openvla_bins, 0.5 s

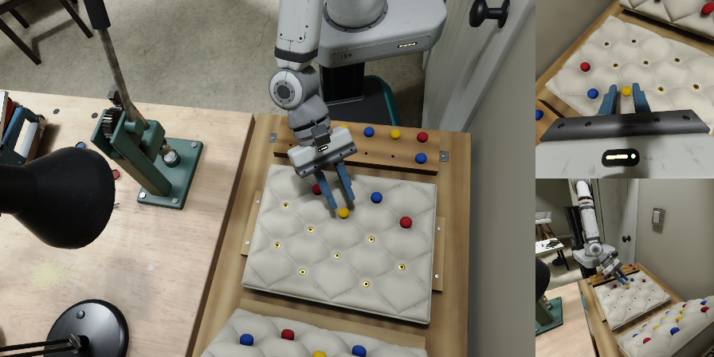R 136 36 730, 41 88 26, -90 43 -3, 25. Camera 738, -16 -43 -89

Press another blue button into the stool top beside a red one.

103 56 159 128 128 128 84
